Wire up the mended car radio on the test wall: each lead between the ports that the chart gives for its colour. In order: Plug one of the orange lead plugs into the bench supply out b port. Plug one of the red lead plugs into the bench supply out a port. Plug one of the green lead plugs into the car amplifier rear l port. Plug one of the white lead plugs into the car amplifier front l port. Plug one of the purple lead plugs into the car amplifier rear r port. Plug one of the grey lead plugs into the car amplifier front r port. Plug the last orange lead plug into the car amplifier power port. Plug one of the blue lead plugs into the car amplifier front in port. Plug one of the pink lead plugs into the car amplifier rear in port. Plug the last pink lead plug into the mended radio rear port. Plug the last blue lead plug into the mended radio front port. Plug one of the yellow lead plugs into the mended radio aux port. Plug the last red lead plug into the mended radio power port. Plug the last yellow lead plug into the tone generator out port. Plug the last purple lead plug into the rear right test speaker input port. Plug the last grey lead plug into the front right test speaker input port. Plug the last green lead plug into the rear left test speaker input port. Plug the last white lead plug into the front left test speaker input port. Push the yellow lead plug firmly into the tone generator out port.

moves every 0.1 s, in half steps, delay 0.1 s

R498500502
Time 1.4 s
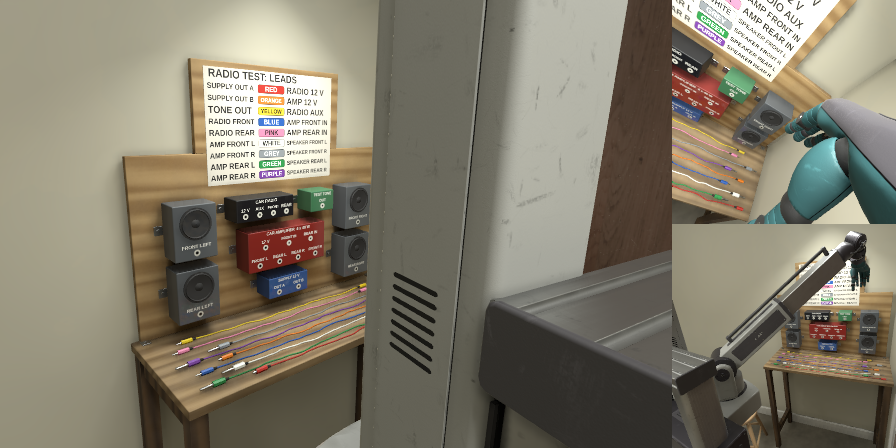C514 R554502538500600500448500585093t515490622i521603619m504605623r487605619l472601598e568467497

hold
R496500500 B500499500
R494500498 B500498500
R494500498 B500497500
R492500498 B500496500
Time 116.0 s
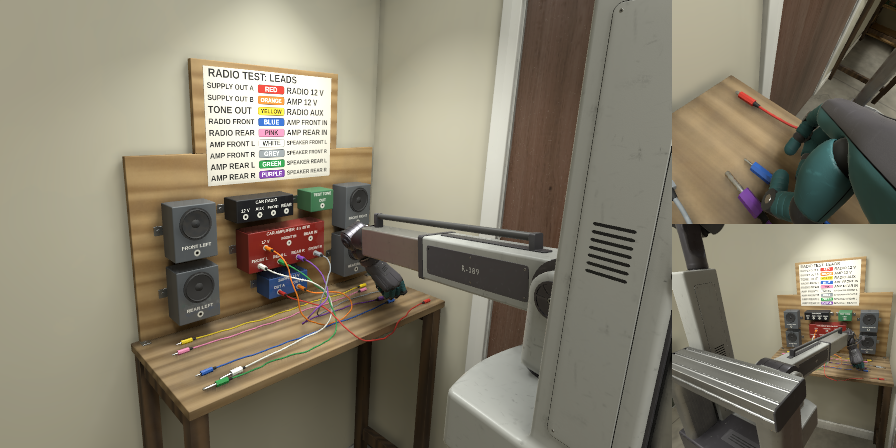C514 R546635572508590542581519444006t518531604i518565605m506537586r492532578l482532570e528583541

R524526531496502508500
R521526527498502508500
R513528517
R506526508500500502500
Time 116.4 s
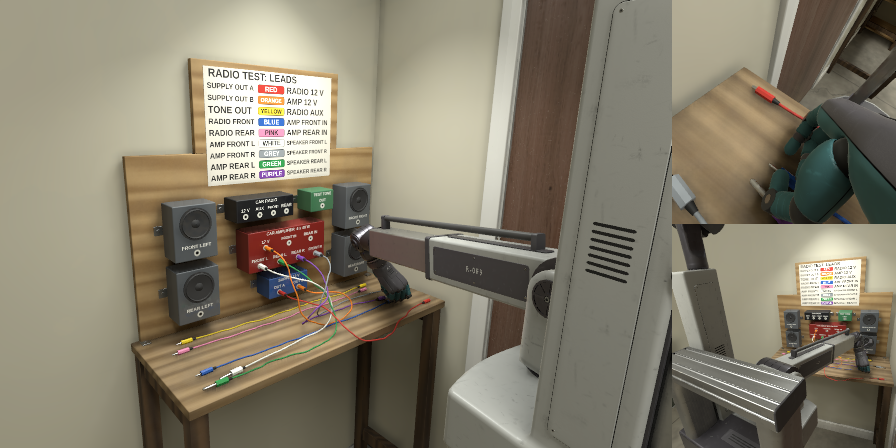C514 R551641579503592540578523442006t518531604i518565605m506537586r492532578l482532570e535588549

R502518502
R500512500
hold
Rt500502500i500501502
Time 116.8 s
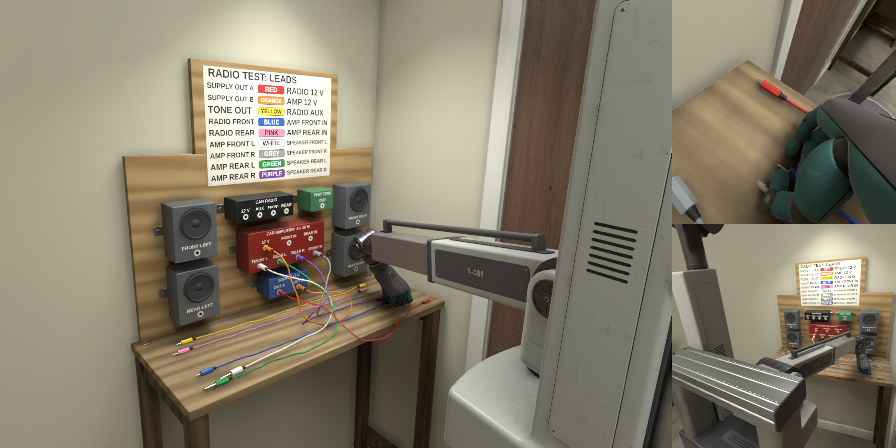C514 R551644579502592539578523442004t518531604i519562603m506537586r492532578l482532570e535590549

Rt500505500i500498502
hold
R498506504t500499500i500497501
Ri500497501
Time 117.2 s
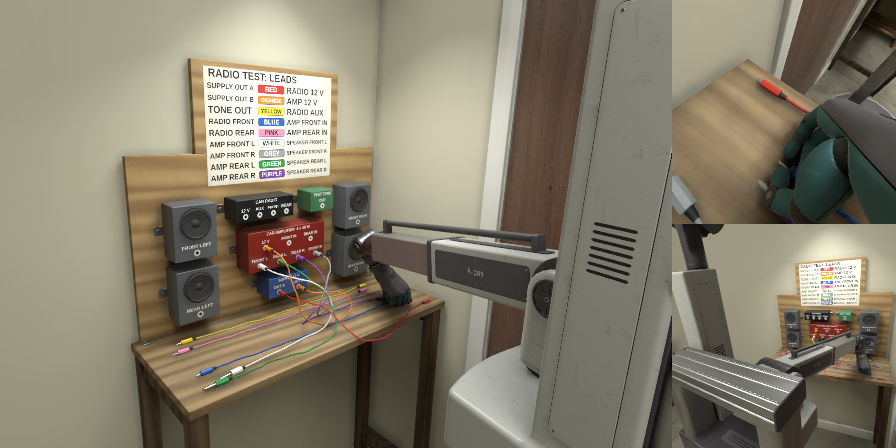C514 R551644579502592539578523442000t518534604i519559603m506537586r492532578l482532570e535590549

Ri500497501
Ri500497500
Rt499500500i500500501
Rt500509497i501494497m500499498r500499498l501500499
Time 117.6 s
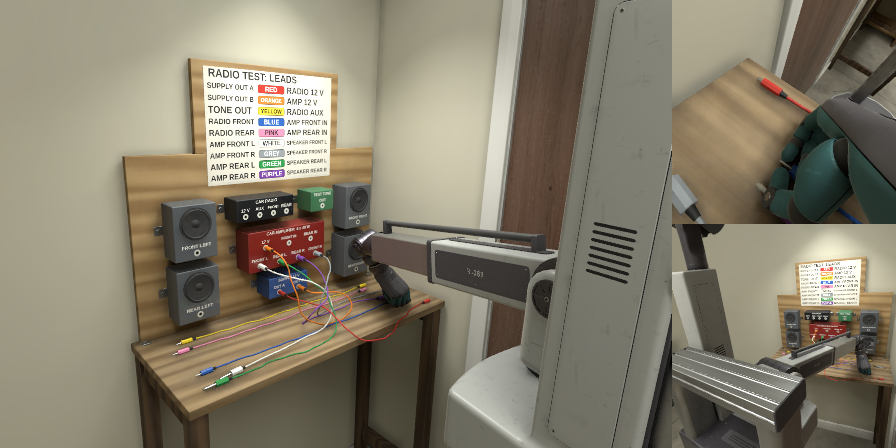C514 R551645579502592540578523442000t519532604i520554602m506537586r492532578l482532570e535590549

Rt501519490i503486489m500498496r500499496l501499497
Rt503527482i506479480m500498496r500499496l501499496
Rt503525482i505481482m500498496r500499496l502499496
Rt503526480i505480480m500498496r500499496l502500496
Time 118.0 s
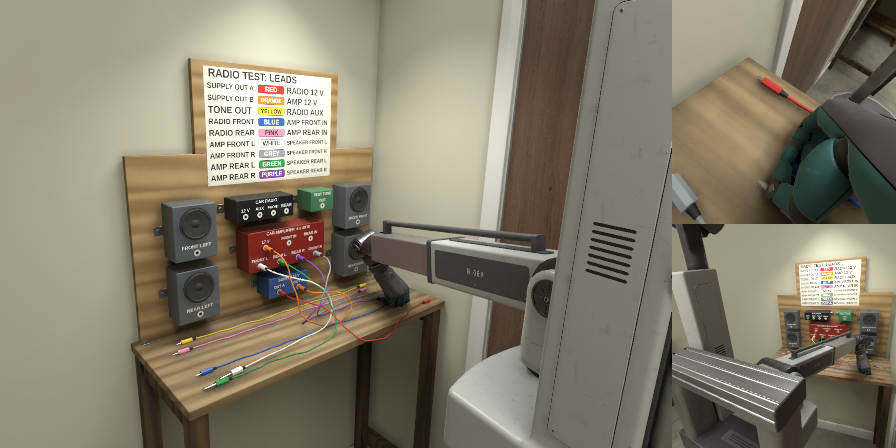C514 R551645579502592540578523442000t519539602i520550600m506535583r492531575l482531567e535590549

R504500498m500499496r500499496l501500496
R508500492i506479478m500499496r500499496l501499496
R517500485t503524478i506479477m500499496r500499496l500499496
R521500479m500499496r500499496
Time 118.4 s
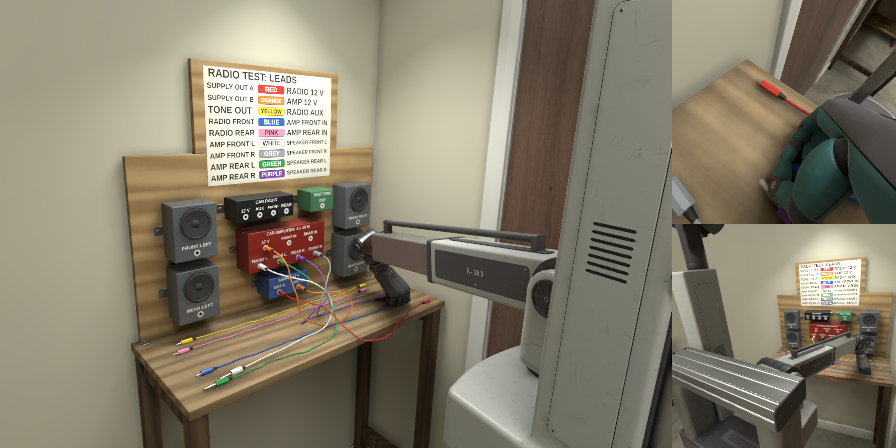C514 R552644578502592539578523442000t519541603i520551602m507533578r492529571l484530561e537589548

R521502479m500499496r500499496l500500498
R517502485m500499496r500499496l501501498
R508502492
Rm500500497r500500497l500501499
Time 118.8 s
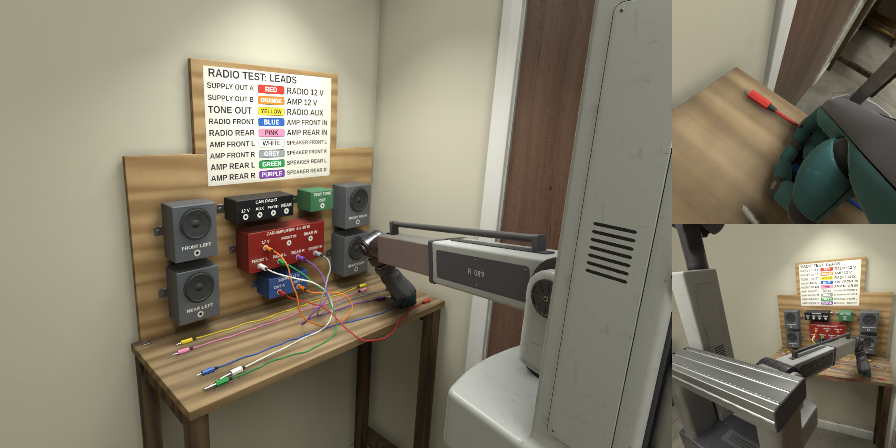C514 R556644574502592539578523442000t519541603i520551602m507532573r492528566l484531558e540589544

hold
hold
Rt501514490i503487489r500500499
Rt501500500i500499500m500500501r500500501
Rt500499500i500501500
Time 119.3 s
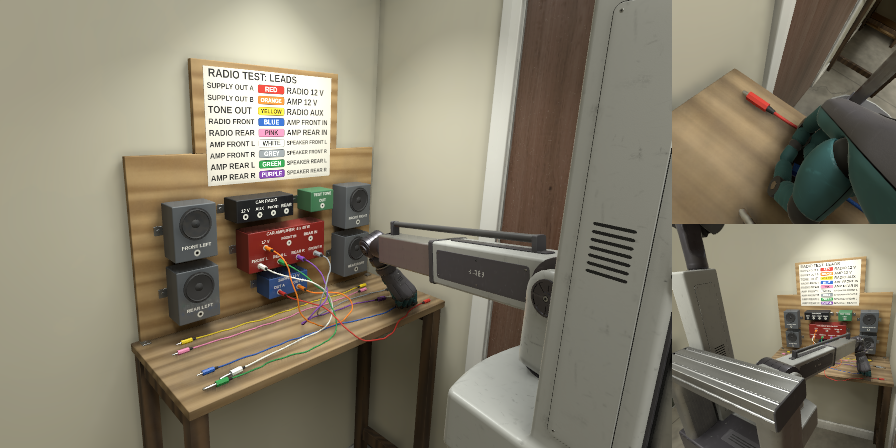C514 R556644574502592539578523442000t519540603i520551602m507532571r492528565l483531557e540589544

R500502500t500499500i500501500
Rt500499500i500501500
Rt500499500i500502501
Rt499495501i499505501m500500501l500500501
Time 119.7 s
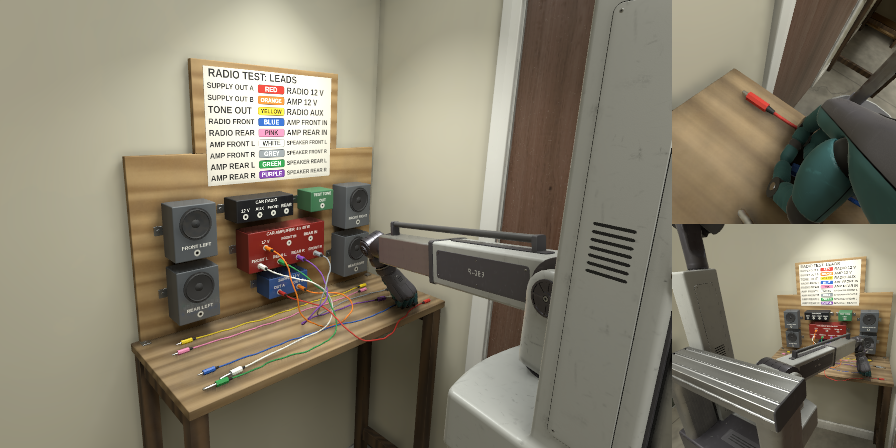C514 R556644573502592540578523442000t519539603i520552602m507532571r492528566l483531557e540590544

Rt498489501i498511503m500501508r500500503l500499505
Rt498487502i498513503m500501506l500500509
Rt499491500i498512502m500503511r499502508l500500505
Rt500497499i498511502l500500505
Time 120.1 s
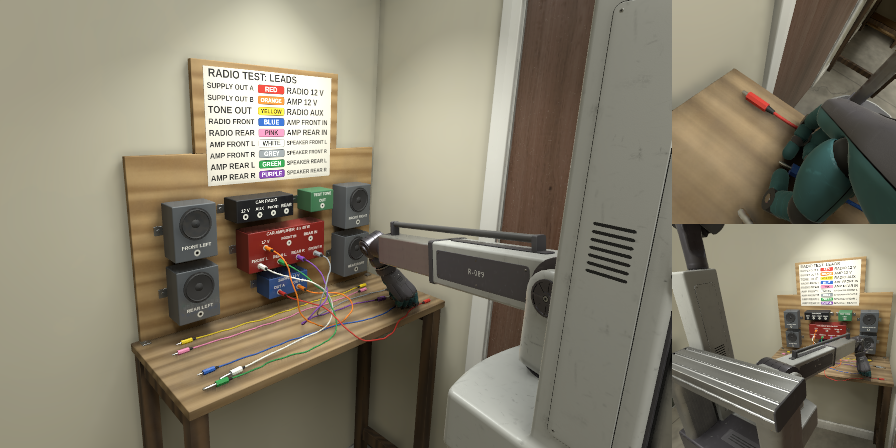C514 R556644573502592540578523442005t517527605i519560603m507533578r492528570l483531563e540589544

Rt500501499i498510503m499503506r499502505l500500505
R502498502t500503500i498509504m499501503r500501503
R502492502i498509504m500501502r500501503
R500482500i498508503l500501502
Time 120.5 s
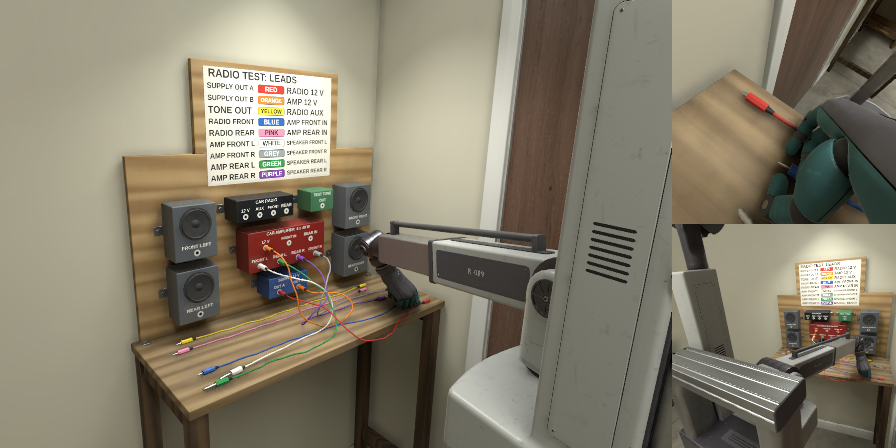C514 R556643573502592539578523442009t517527604i518567604m506536586r492531577l482530568e540588544

R496470496500500498500i499505502
R489464489500500492500t500502500i501496499l500502502
R481464481503498484500i501494499l500501502
R475472475503498480500t500502500i501493499
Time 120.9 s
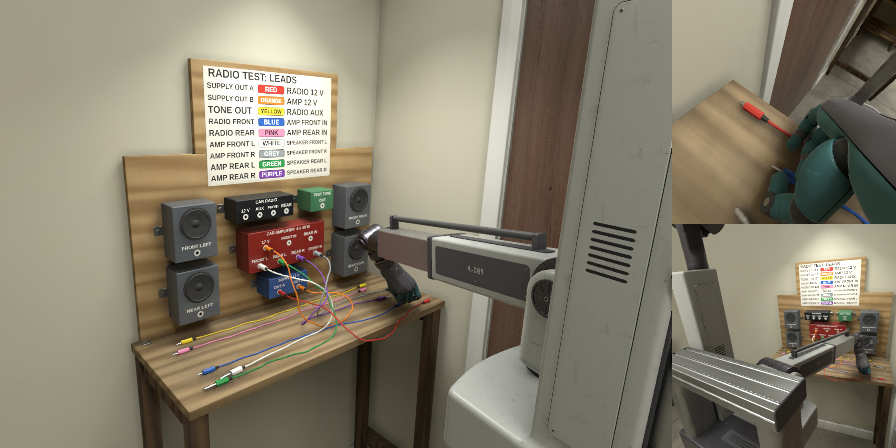C514 R555637572506592540579520442009t517529604i517571606m507536586r491531578l482532570e535583541

R472484470503498478500t500501499i500497498r500500499
R475494473503498480500t501511495i502488494m500499497r500499496l501500498
R483500481503500486500t500499500i500499500m500500501r500500499l500500501
R490502491t501502500i501495499m499500500r500500499l500500501
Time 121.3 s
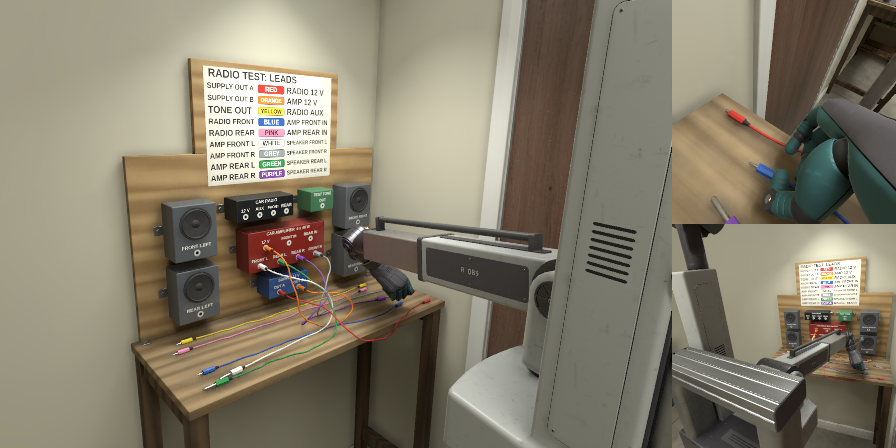C514 R549633565519589542583509444000t518535602i519561602m507536585r492531577l482532569e526585534

R496502498500500498500t500495502i499504502m500501502r500500501l500501502
hold
hold
Ri500502501
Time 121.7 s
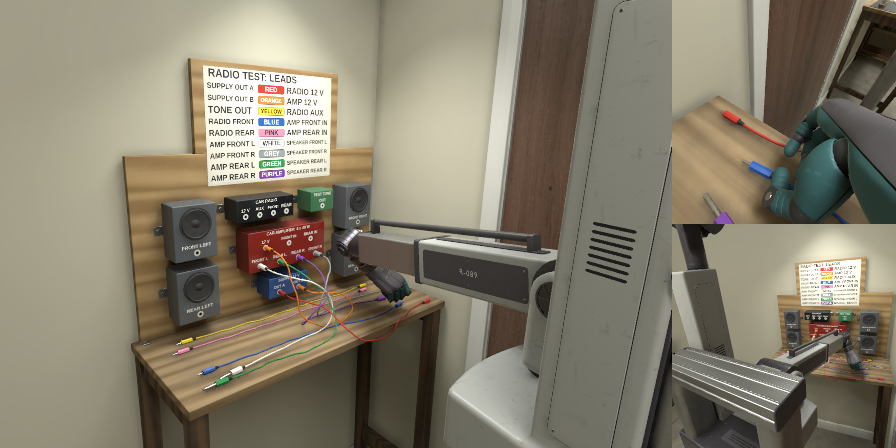C514 R549633565521588543583508444004t518531603i518564604m507536587r492531578l482532570e525586534

hold
hold
R502502502
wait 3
R506510506
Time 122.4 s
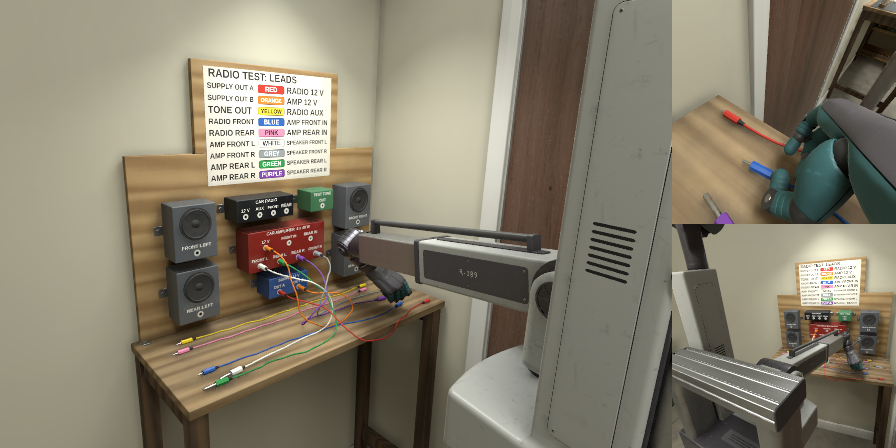C514 R549634565521588543583508444005t518531603i518565605m507537587r492531579l482532570e525586534

R509522513500498500500
R513532519500496498500
R515538521
R511538515500498500500
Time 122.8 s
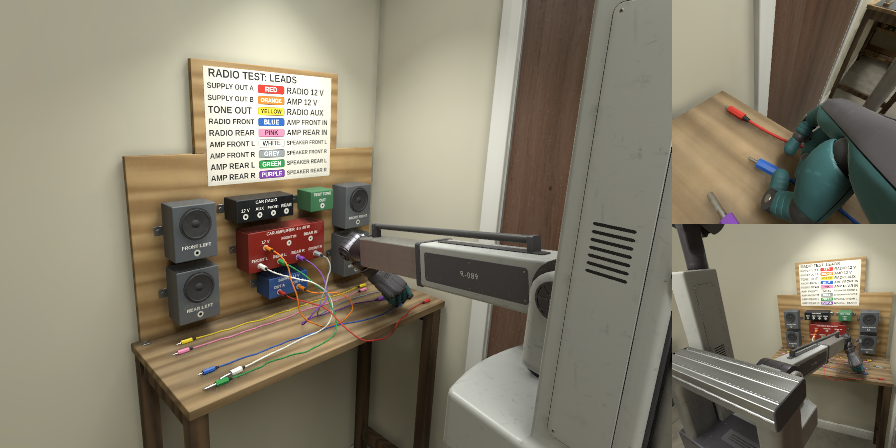C514 R551638567521588543583507445005t518531604i518565605m507537587r492531579l482532570e526590536

R506532506
R500520502
R500512500
Ri499501501
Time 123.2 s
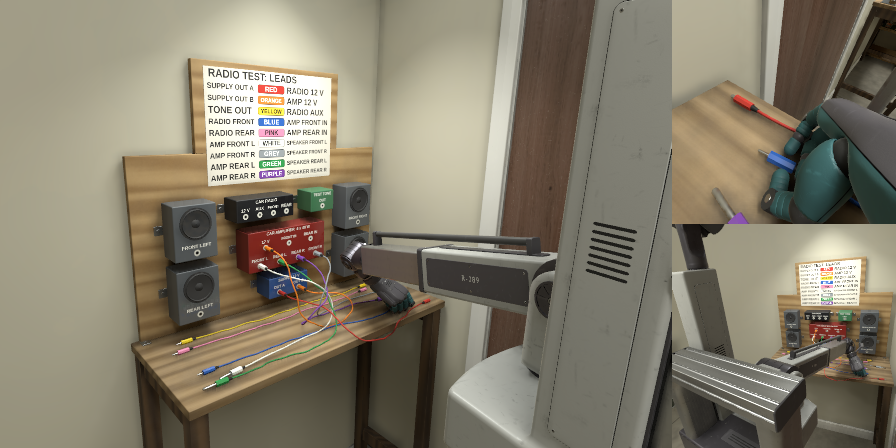C514 R552644569521588543584507446005t518531604i519564603m507537587r492531579l482532570e528596537

Rt499503500i499499501
Rt500505500i500497501
hold
Rt500503500i500497501
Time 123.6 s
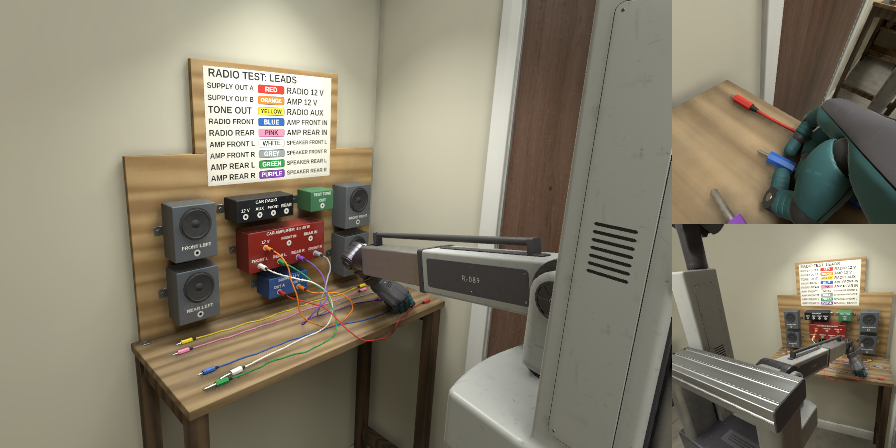C514 R552645569521588543584507446001t518533604i519562603m507537587r492531579l482532570e528596537

Rt499503500i500497501
Rt499499500i499501501
Rt500509495i501491496m500499498r500499497l501500498
Rt502520487i504482488m500498496r500499496l501499496
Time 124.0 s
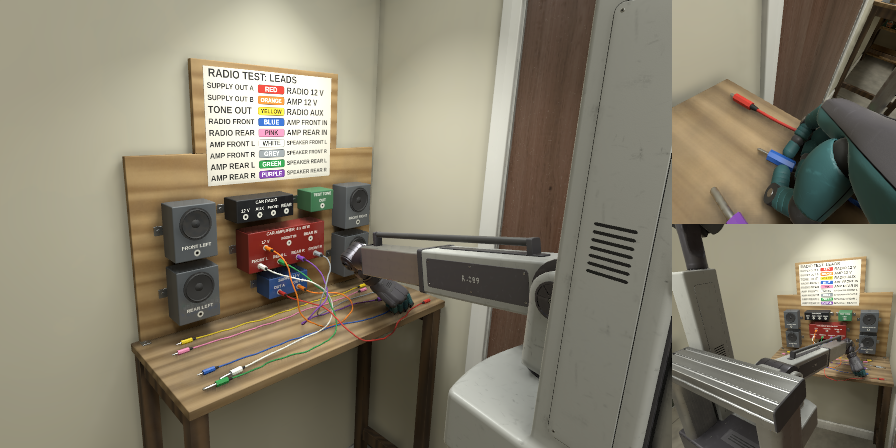C514 R552645569520588543584507446000t518535603i519559603m507536587r492531578l482532570e528596537

Rt504527480i506477480m500498496r500499496
Ri506479481m500498496r500499496l501499496
R498504502t504528478i506477480m500498496r500499496l502499496
R500500502m500498496r500499496
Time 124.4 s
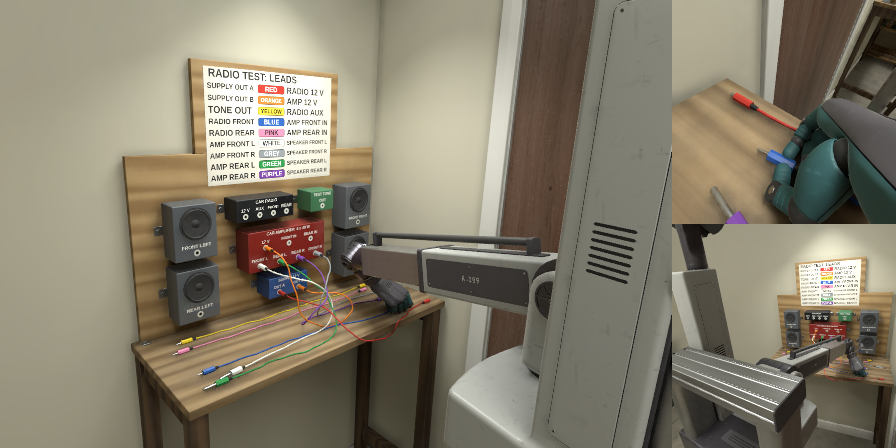C514 R552645569520588543584507446000t519537603i519556602m507534582r492530574l483531565e528596537

R500494502m500499496r500499496l501500496
R500486502t504527476i506477479m500499496r500499496l501499496
R502474500t504526477i506478480m500499496r500499496
R502466498t503522481i505480484m500499496r500499496l500500497
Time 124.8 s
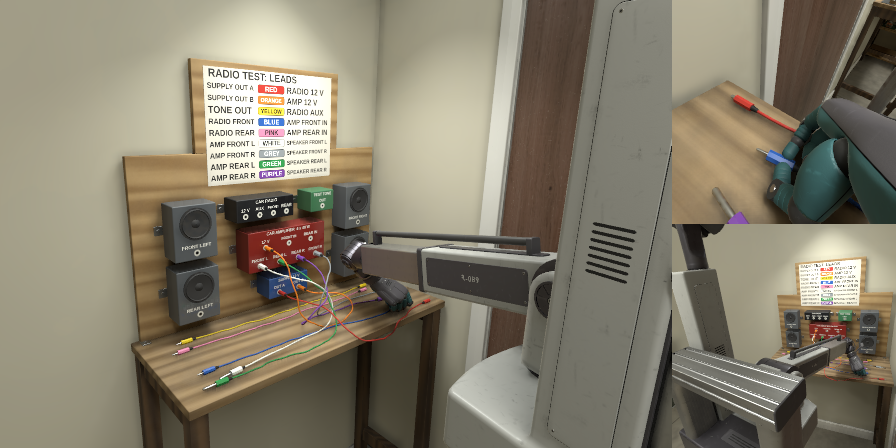C514 R552642569520588543584507446000t518538604i519557602m507532577r492529570l484530560e528593537

R504464496t502518485i504484488m500499496r500499496l500500497
R504470496t502514489i503487492m500499496r500500496
R504480498m500500496r500500496l500501498
R502490500
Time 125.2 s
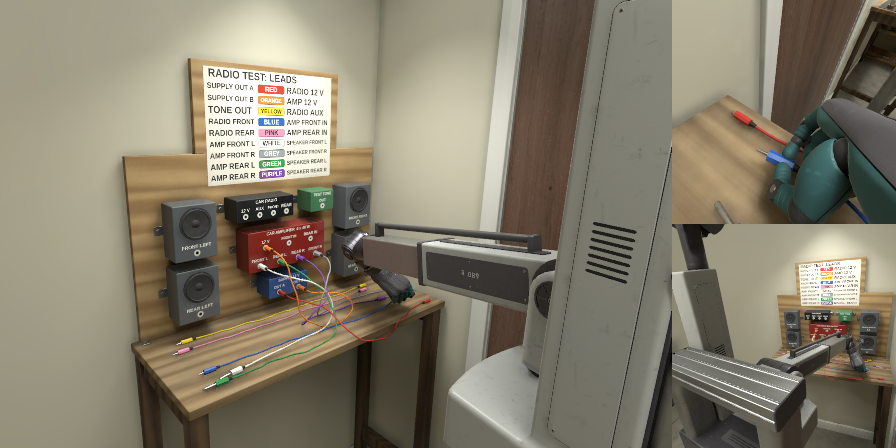C514 R553636568520588543584507446000t518538604i519557603m507531573r492528566l484530557e529588536

R500498502t501513490i503488492m500501498l500501500
Rr500501498
Rl500500501
R496494500500498500500
